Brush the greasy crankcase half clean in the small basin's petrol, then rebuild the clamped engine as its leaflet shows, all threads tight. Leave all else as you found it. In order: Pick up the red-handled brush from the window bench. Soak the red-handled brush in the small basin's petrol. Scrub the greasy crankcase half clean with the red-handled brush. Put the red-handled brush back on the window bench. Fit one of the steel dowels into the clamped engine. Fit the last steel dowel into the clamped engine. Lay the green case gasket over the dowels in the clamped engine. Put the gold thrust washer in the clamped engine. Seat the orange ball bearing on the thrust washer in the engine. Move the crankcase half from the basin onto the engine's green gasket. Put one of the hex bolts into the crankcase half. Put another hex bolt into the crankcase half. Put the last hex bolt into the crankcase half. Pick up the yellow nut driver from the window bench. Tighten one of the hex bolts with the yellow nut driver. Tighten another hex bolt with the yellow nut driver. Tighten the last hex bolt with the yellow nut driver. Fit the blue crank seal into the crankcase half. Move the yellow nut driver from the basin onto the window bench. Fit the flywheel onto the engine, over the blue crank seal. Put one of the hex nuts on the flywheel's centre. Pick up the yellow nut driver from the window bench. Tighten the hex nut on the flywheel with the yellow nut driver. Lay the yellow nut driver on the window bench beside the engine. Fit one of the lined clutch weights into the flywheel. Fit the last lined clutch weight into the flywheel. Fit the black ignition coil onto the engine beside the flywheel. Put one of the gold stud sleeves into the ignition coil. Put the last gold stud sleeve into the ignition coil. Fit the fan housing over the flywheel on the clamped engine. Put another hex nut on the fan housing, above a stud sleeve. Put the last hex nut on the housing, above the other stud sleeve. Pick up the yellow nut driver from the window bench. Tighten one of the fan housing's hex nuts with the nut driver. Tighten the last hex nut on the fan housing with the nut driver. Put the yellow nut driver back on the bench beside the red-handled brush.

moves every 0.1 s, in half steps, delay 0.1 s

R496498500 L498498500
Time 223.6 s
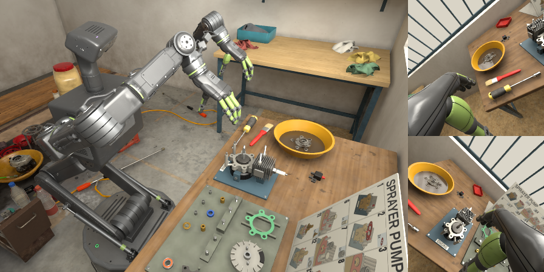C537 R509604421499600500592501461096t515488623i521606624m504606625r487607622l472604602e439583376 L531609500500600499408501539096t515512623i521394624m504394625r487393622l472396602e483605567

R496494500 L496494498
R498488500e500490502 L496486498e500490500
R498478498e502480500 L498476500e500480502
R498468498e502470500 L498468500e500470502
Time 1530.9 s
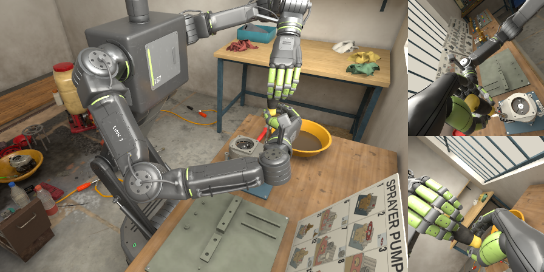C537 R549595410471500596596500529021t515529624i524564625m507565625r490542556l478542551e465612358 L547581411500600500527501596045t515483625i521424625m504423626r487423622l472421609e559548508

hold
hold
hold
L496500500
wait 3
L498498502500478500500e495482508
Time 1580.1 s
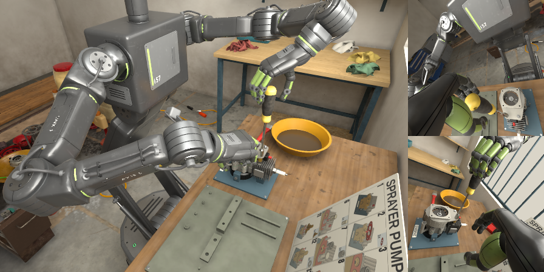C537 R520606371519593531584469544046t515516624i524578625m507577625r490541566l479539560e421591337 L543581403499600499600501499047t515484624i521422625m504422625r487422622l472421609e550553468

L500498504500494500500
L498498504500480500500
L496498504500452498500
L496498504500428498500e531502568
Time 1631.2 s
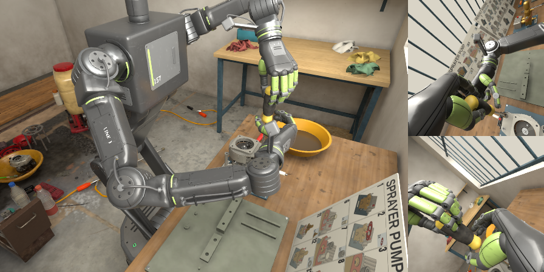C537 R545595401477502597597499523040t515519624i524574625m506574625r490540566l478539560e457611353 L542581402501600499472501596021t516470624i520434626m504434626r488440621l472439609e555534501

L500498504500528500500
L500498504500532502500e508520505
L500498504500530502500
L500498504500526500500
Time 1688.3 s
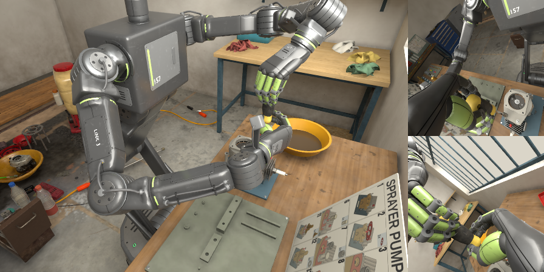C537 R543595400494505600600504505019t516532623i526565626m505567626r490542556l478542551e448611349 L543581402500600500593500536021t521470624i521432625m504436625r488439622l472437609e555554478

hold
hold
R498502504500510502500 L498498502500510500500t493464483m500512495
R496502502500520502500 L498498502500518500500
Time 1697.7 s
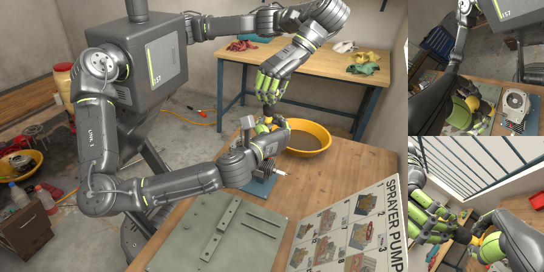C537 R544595398502504600600504497017t515533624i523564625m507566624r490541562l478540556e443612348 L543581402500600501595500531022t511472624i523436625m505434626r488441622l472439609e554553476

Rt500508498m500498500 Li498513496
Rt501509498i500494499m500497500r500500499
Ri499493498m500496499l501500499 Lt499474491
Rt501507498i499495499m500497499
Rt500502499i500498499m500499499l500501500 L502498502500506498500
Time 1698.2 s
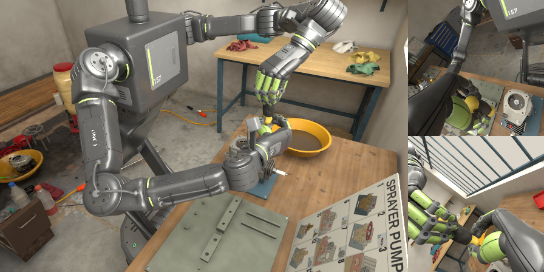C537 R544595397498505600600504502016t515534624i523564625m507566625r490541561l479540556e446611349 L543581402499600500594500535023t510472624i522436625m505434626r488441622l472439609e555553478

Rt500499500i500501500m500501500r500500501l500500501 L502498502500510498500t501474491
R497496510t500497500i500503500m500504500 L500498502500512500500
Rt500495500i500505500m500505500 L500498502500512500500
Rt500485500i500511500m500511500r500500502l500500501 L500498502498514500500
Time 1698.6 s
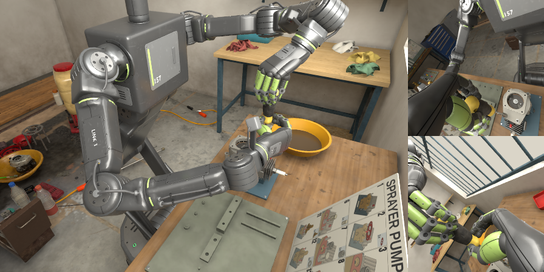C537 R544595398498505600600504502019t515532624i523566625m507568624r490541562l479540556e446611349 L543581402499600501595500530023t511472624i522435625m505434626r488441622l472439609e554553476

Rt500488501i501512500m500507501l500500502 L502498504498514500500
Ri500505501m499503501r500500502 L500498504500510500500t500473491
Rr500500502l500500502
Ri500498500
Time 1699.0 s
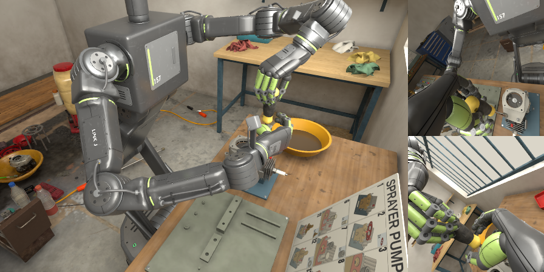C537 R543595398497505600600504503043t514519625i524578625m507576625r490541564l478540558e446611349 L543581402499600500597501522023t513472624i521435625m504435626r488441622l472439609e553553474

Rr500499501 L500498504
Rl501499501
hold
Lt500473491i499514495
R501498506
R501500508
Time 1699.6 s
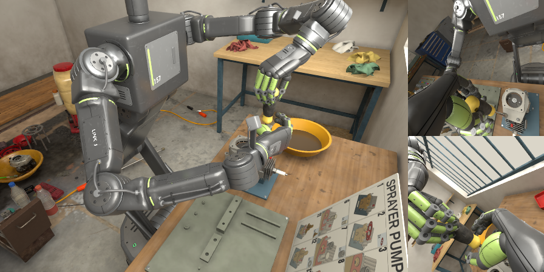C537 R543595398497504600600504503042t514518625i524576625m506576625r490540566l479539560e446612349 L543581402499600501598500522023t514472624i522435625m504435626r488441622l472439609e553553473

R501500506
hold
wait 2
Rt501506500i500495500m500495500 Lt501473490
hold
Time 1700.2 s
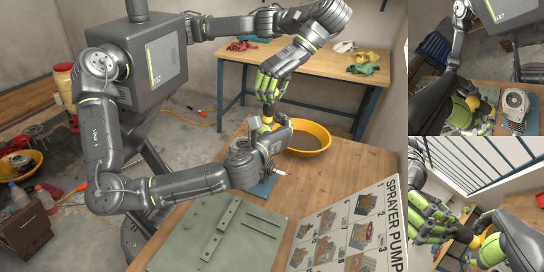C537 R544595399497504600600504503042t514518625i524576625m506576625r490540566l479539560e447612349 L543581402499600501598500522023t514472624i522435625m504435626r488441622l472439609e553553473

Rt500506500i500495500m500495500
Rt500505500i500495500m500495500
Rt500505500i500495500m500495500
Rt500505500i500495500m500495500
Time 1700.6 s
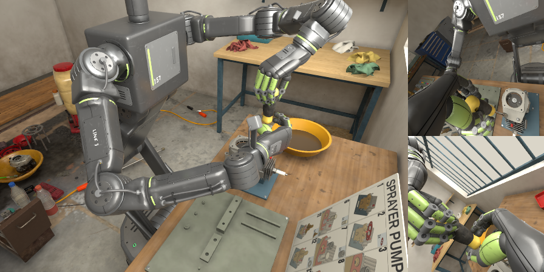C537 R544595399497504600600504503029t515526625i524569625m506569625r490540566l479539560e447612349 L543581402499600501598500522022t514472624i522435625m504435626r488441622l472439609e553553473

Rt500505500i500495500m501500500
Rt500501499i500499499m500498499
Rt501511496i499495498m500493497r500500499l500501499
Rt502521493i498490497m499488496r500500497l500500497
Rt503528489i498486495m499485494l501500497
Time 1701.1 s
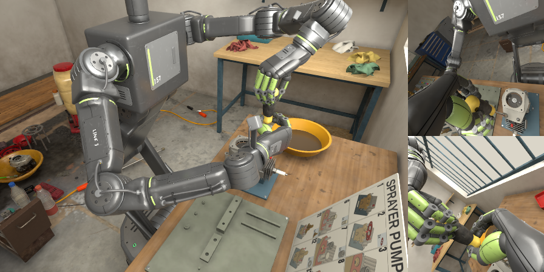C537 R544595399497505600600504503021t515530624i524565625m506567625r490540565l479539559e447612349 L543581402499600501598500522022t514472624i522434625m504435626r488441622l472439609e553553473

Rt503526490i498486496r500500497l501500497
Rr500500497l501501497
Rr500500497
Rr500500497l500500498 Lt502474491i499515495
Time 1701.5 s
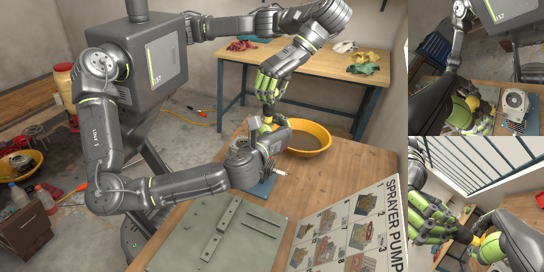C537 R544595399497504600600504503019t515531624i523564625m506566625r490540561l479540555e447612349 L543581402499600501598500522022t514472624i522434625m504435626r488441622l472439609e553553473

Rr500500497l500500498
hold
Rt501513496i500493498m500493498r500500499
Rt500499500i500499500m500499500r500500502l500500501
Rt500498500i500502500m500502500
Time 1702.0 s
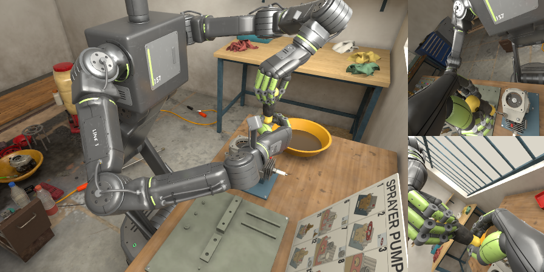C537 R544595399497504600600504503020t515531624i523565625m506566625r491540558l479540553e447612349 L543581402499600501598500522022t515472624i522434625m504435626r488441622l472439609e553553473

Rt500496500i499504500m500504500r500500501
Rt500493500i500506500m500506500r500500502l500500502
Rt500493500i500506500m500505500
Rt500496500i501502500m500501500r500500502
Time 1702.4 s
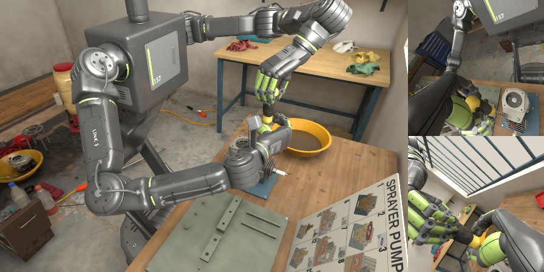C537 R544595399497504600600504503031t515525624i523570625m506572626r491540561l479540555e447612349 L543581402499600501598500522022t515472624i522435625m504435626r488441622l472439609e553553473

Rr500500502l500500502
R500498504
R499500506r499500502l500500502
R501500508r499500502l500500502
R501500508
